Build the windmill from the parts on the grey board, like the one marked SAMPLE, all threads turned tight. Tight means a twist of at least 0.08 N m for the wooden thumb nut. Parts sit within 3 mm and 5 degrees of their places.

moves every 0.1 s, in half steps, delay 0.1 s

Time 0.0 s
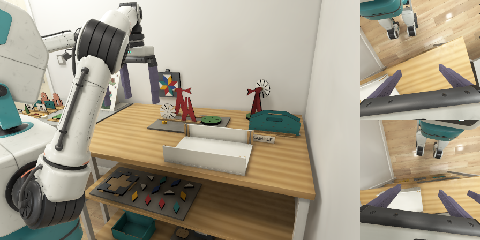C521 R463554438500600500422500563128e463505366 L408567483500600500422500562128e336515467

hold
R500496500 L500496500
R500488500e500488500 L500488500e500488500
R500478500e500476500 L500478500e500476500
R500468500e501466499 L500468500e500466500
R500458500e500462500 L500458500e500460500
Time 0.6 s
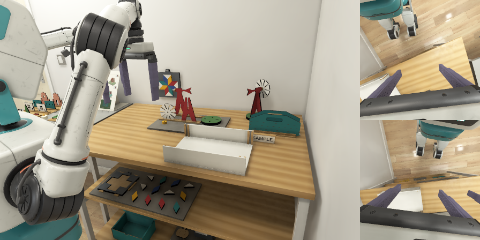C521 R463548438500600500422500563128e463501366 L408561483500600500422500562128e336510467

R500450500e497458503 L500448500e501458499
R500452500e497460503 L500452500e501458499
R500458500e500460500 L500458500e501460499
R500460500e500460500 L500460500e500460500
R500460500e500460500 L500460500e500460500
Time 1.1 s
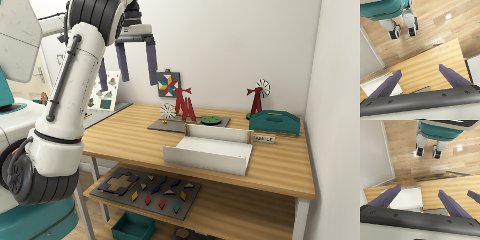C521 R463535438500600500422500563128e462490366 L408548483500600500422500562128e337498467

R500462500e500460500 L500464500e500460500
R500462500e500460500 L500462500e500460500
R500462500e501460499 L500462500e499460501
R500460500e501460499 L500460500e499460501
R500460500e500460500 L500460500e500460500
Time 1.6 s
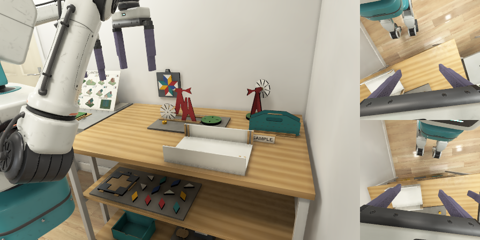C521 R463524438500600500422500563128e462478366 L408537483500600500422500562128e337487467

R500460500e500460500 L500460500e500460500
R500460500e500460500 L500460500e500460500
R500460500e500460500 L500460500e500460500
R500460500e500460500 L500460500e500460500
R500460500e500460500 L500460500e500460500
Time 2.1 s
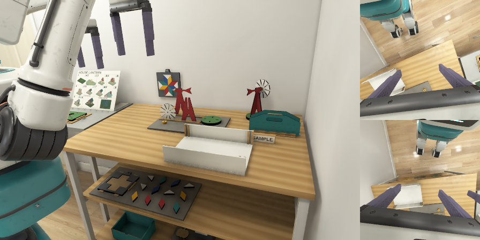C521 R463514438500600500422500563128e462467366 L408527483500600500422500562128e337476467

R500460500e500460500 L500460500e500460500
R500464500e501460499 L500464500e499460501
R500470500e503458497 L500472500e497462503
R500482500e502470496 L500482500e497472503
R500492500
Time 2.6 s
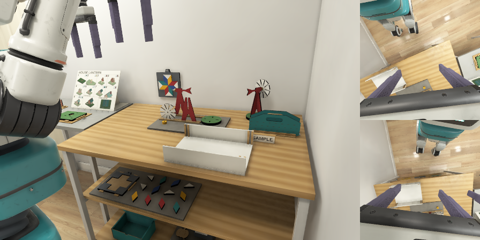C521 R463505438500600500422500563128e463457366 L408518483500600500422500562128e336466467

hold
hold
hold
hold
L500498500 B502500497
B507500489
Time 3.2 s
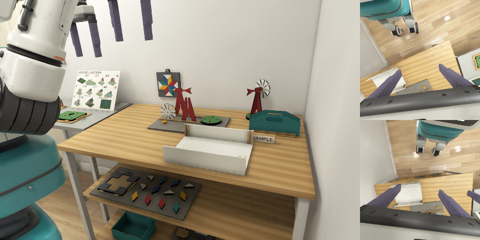C521 R463505438500600500422500563128e463457366 L408518483500600500422500563128e337466468

B514500477
R504502502 B522499465
B528499454
L504500501 B534498445
R503500500 L503500500 B539498437
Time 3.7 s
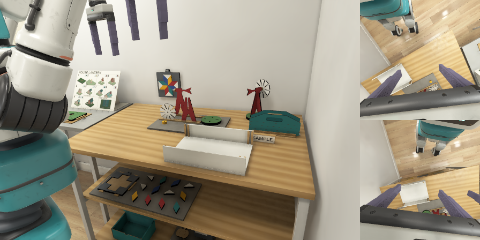C521 R481505434500600500432500573128e470457363 L433518487500600500432500573128e360466482

R504500498 B543497431
B545497427
R501500498 L504500498 B546497425
B546497424
B545497426
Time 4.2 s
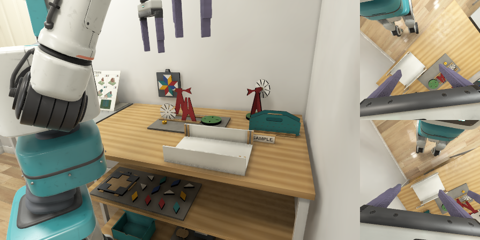C521 R514505420500600500455500589128e483457354 L483518484500600500455500589128e411466499

B543497430
B540497435
B535498443
L498498501 B529499452
B523499462
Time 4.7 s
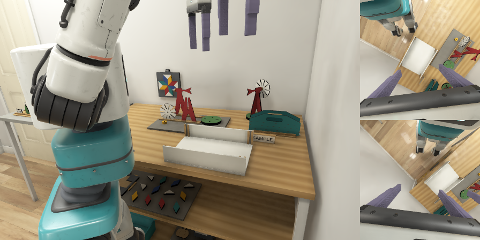C521 R538505402500600500477500597128e492457345 L522518471499600500477500597128e455466503

L496498501 B516499473
R498498502 B509500486
L496498501
hold
R498500502
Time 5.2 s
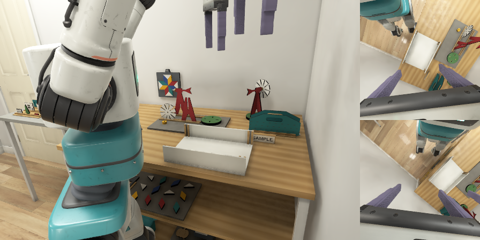C521 R542505397500600500482500598128e494457343 L530518468500600500482500598128e465466502

hold
hold
hold
hold
E506500
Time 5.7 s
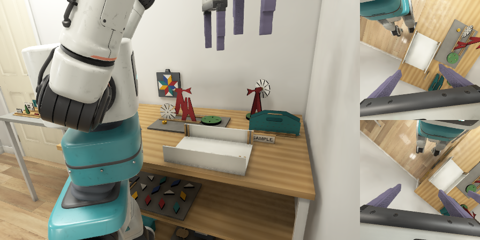C521 R542505397500600500482500598128e494457343 L530518468500600500482500598128e465466502

E528501
E560502
E593503
E617503
E626503
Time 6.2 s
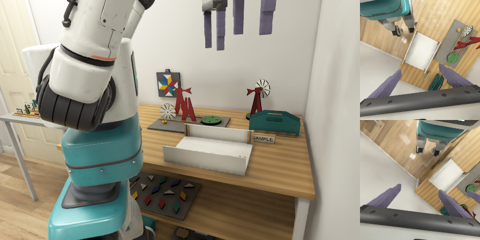C521 R542505397500600500482500598128e494457343 L530518468500600500482500598128e465466502

E619503
E597503
E563502
hold
hold
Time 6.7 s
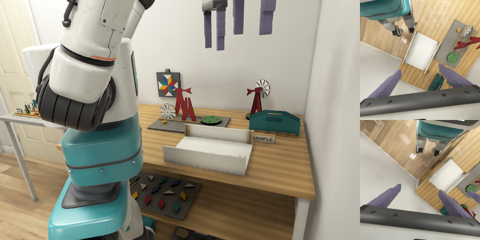C521 R542505397500600500482500598128e494457343 L530518468500600500482500598128e465466502

hold
hold
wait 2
L509504528500504500460e508520519
L517508556500508500460e513532533
L516520579500512500460e501534540
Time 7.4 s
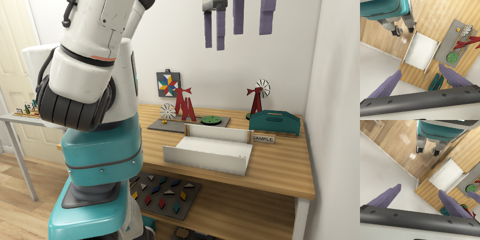C521 R542505397500600500482500598128e494457343 L531519471500600500484500599128e466470506

L508530589500514500500e489532544
L496538593500514500460e480534548
L489542593500514500460e472536548
L484546589502516499462e468538549
L479550585502516499500e466540545
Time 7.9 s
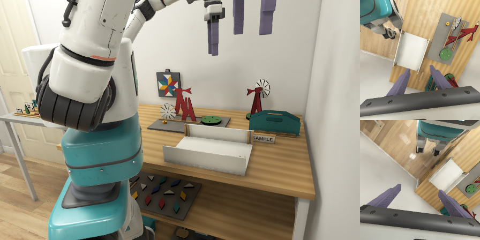C521 R542505397500600500482500598128e494457343 L531529498500600499499501600040e460480519

L475552583500514500500e463542542
L472552583500514500500e462544541
L470554579503514501500e463544538
L468558578503514501500e461546534
L467558576500514500500e462556533
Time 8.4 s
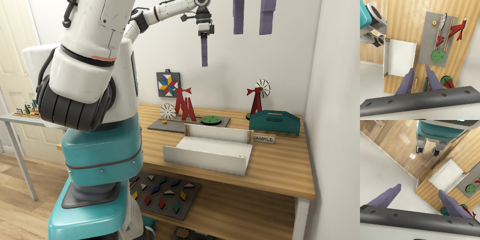C521 R542505397500600500482500598128e494457343 L524543519500600500511500599040e450492530

L465558575500514500500e461562532
L463560574501514502500
L462562572501516502500
L463562569500516500500
L462566568502514499500
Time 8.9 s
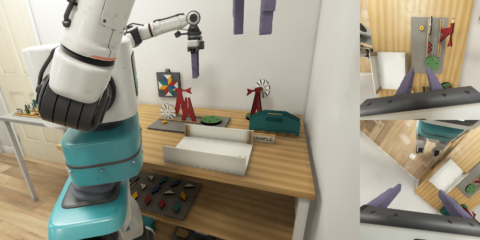C521 R542505397500600500482500598128e494457343 L514559539500600499526501597040e439508537

L462568565502514499500
L464570561500514500500
L471564549501512502500
L481556532503510501500
L490536514
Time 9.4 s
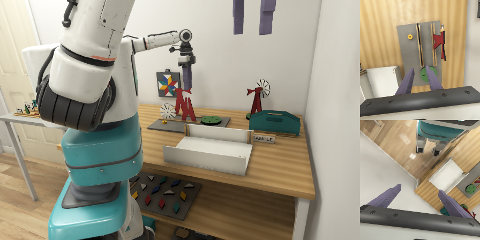C521 R542505397500600500482500598128e494457343 L505578555499600499538501593040e432518539

L496520505
hold
hold
hold
L502518499
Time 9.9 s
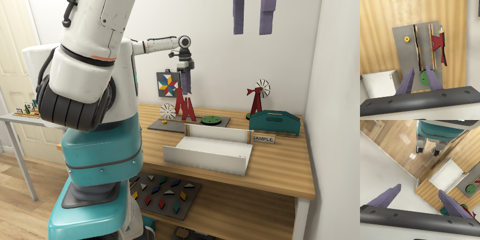C521 R542505397500600500482500598128e494457343 L504582556500600500539500592040e431518539

L503536498e499512503
L502546499
L500548500
L503546501
L500540500499502498460
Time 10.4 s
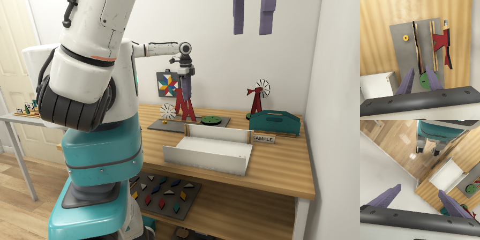C521 R542505397500600500482500598128e494457343 L504592556500600500539500592040e432521539

L500524500
L500510500
hold
hold
hold
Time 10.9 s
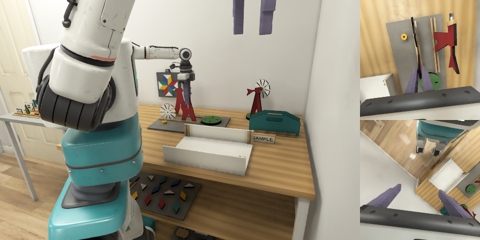C521 R542505397500600500482500598128e494457343 L504597556500600500540500592005e431521539

hold
hold
L500482500
L504464499
L522456497500498500500
L545454495
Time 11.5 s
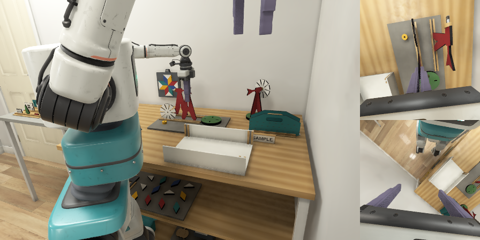C521 R542505397500600500482500598128e494457343 L506591556501600499539500592005e433520539

L572456492
L588462490501498502500
L597468489
L594478489
L575494492501498497500
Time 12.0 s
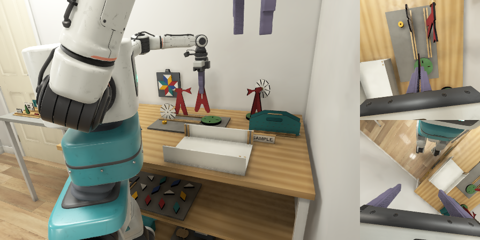C521 R542505397500600500482500598128e494457343 L529581553499600499538501593005e457511534

L550508495
L525514497
L507514500
hold
L498502501
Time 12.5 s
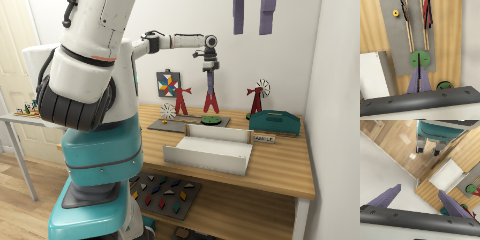C521 R542505397500600500482500598128e494457343 L536584552500600500537500593005e464512532

hold
hold
L498520501
L498540501
L500542500
L500532500
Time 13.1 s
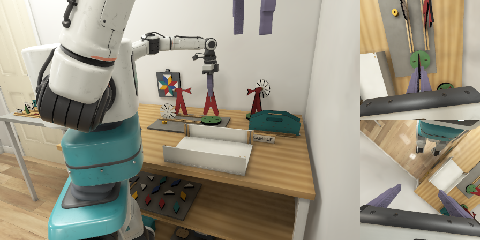C521 R542505397500600500482500598128e494457343 L536589552500600499537500593005e464514532

L500524500
L500518500
L500516500
L500514500
hold
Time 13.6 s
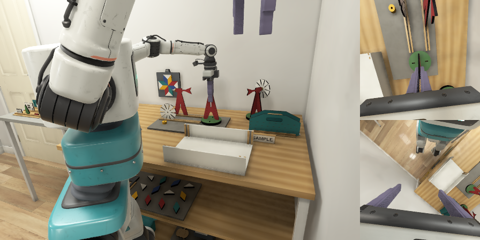C521 R542505397500600500482500598128e494457343 L536595552500600500537500593005e464516532

L500504500
Le502494499
hold
hold
L500504500500500500519
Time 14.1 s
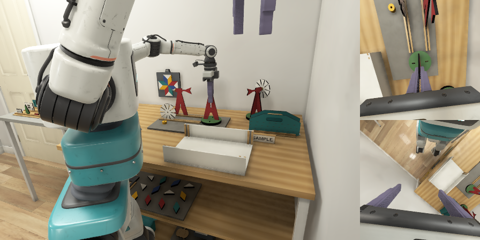C521 R542505397500600500482500598128e494457343 L536595552500600500537500593005e465516532

hold
hold
hold
hold
hold
L500494500500500500516
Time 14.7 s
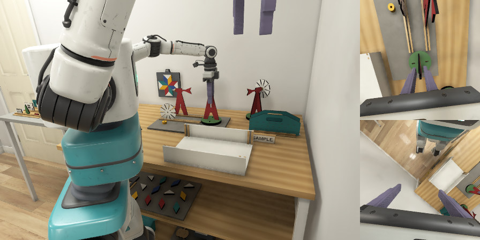C521 R542505397500600500482500598128e494457343 L536596552500600500537500593034e465516532

L500470500
L499446503
L488434508
L477434516
L455442533
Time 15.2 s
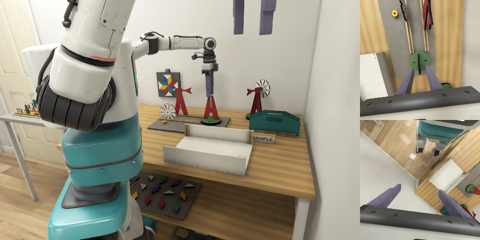C521 R542505397500600500482500598128e494457343 L534582554501600500537500593040e461512533

L435450550
L423458558498502501500e441490514
L420464557e446496513
L419470558
L418476561501502502500
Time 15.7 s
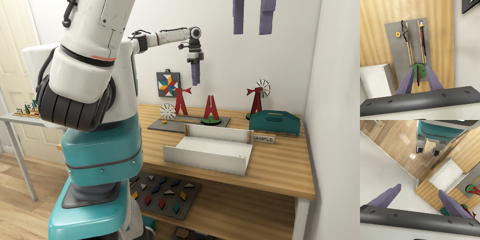C521 R542505397500600500482500598128e494457343 L514571569501600499538501593040e446511537

L415482563
L417490560
L432506549
L452520536501502502500
L476522519
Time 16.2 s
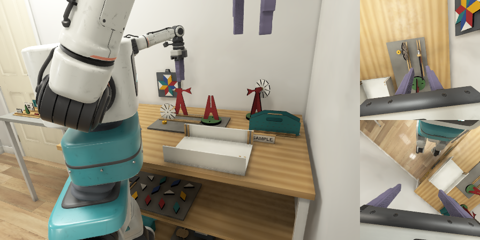C521 R542505397500600500482500598128e494457343 L493571584500600499540501592040e435516538

L492516506
L500508500
hold
hold
hold
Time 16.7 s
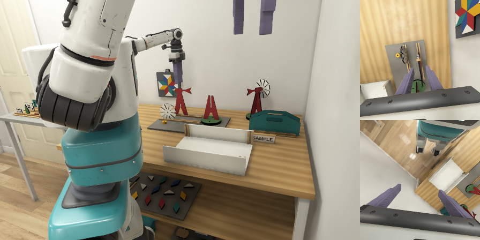C521 R542505397500600500482500598128e494457343 L493573584500600500540500592040e435517539

hold
L501516497
L502534496
L501544497500498500500
L500546500
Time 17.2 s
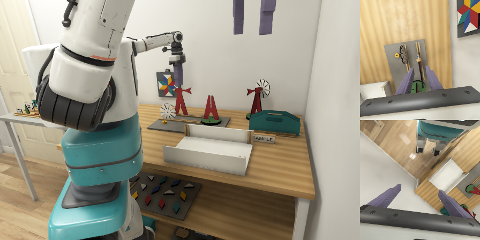C521 R542505397500600500482500598128e494457343 L494579584500600500539500592040e434518539

L498544501
L500536500500500500460
L500522500
L500508500
L500502500
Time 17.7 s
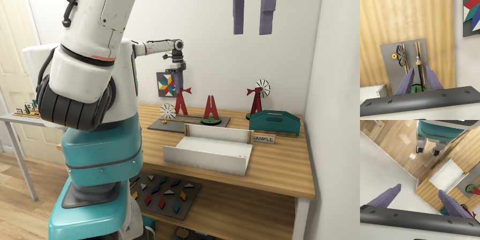C521 R542505397500600500482500598128e494457343 L493587584500600500539500592010e433520539

hold
hold
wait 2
L500482500
L502464499500498500500
L510454493500484500500
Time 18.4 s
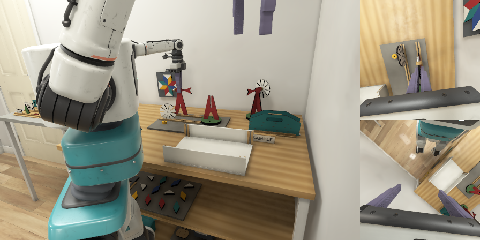C521 R542505397500600500482500598128e494457343 L493584584500600500539500592005e433519539

L518450488500470500500
L526452482500464500500e518478498
L529456478500462500500e520474498
L532458476498462501500
L533462475498462501500
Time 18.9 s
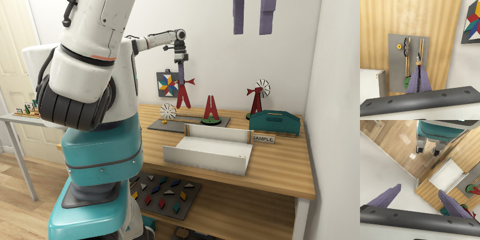C521 R542505397500600500482500598128e494457343 L499571579500600500510500599005e438514538

L535464473500462500500
L536464475500462500500
L538464474500464500500
L538466474500464500500
L538466471500462500500
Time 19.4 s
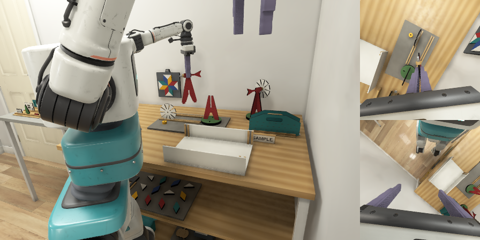C521 R542505397500600500482500598128e494457343 L510561572500600500474500597005e446509536

L538468471500462500500
L540470473500462500500
L541472472500462500500
L542474469500462500500e535476483
L542476469500462500500e536476482
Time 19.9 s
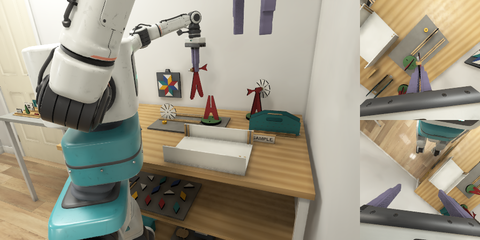C521 R542505397500600500482500598128e494457343 L520553564499600500442500581005e456503533

L543478468500462500500e538480481
L543484468500462500500
L546494468500462500500
L544506469499464498500
L535526476501464497500
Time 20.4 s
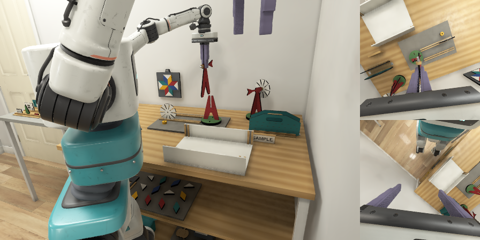C521 R542505397500600500482500598128e494457343 L533549555499600499416500555005e466500527

L520540486502464499500
L508536494500478500500
L503522498
L500510500
L500502500500500500500
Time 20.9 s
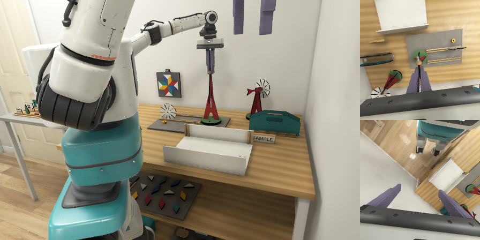C521 R542505397500600500482500598128e494457343 L537557552500600500407500537005e467503528

hold
hold
L497510499
L496522498
L497524499500498500500
L500522500
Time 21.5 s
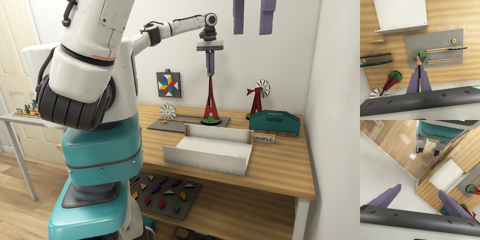C521 R542505397500600500482500598128e494457343 L536560552500600500407500537005e465504529

L500532500e495506503
L500546500e493510505
L500556500
L500560500
L500558500
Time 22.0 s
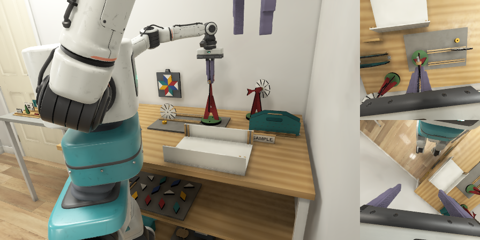C521 R542505397500600500482500598128e494457343 L536572552500600500407500536005e464508531

L500554500
L500540500
L500528500
L500520500
L500516500
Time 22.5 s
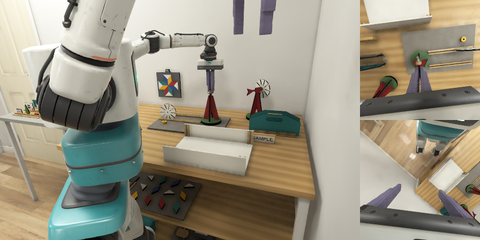C521 R542505397500600500482500598128e494457343 L536583552500600500407500536005e464512532

L500512500
hold
hold
L500502500500512500500
L500502500500528500500
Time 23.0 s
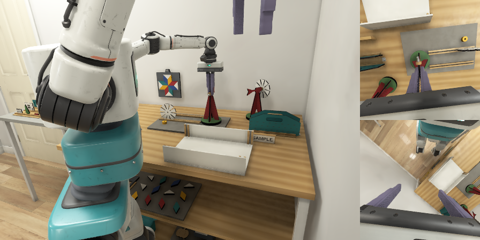C521 R542505397500600500482500598128e494457343 L536585552500600500407500537005e464513532

L498502501500546500500e500496500
L498502501500562500500
L500502500500574500500
L500502500500578500500
L500502500500576500500
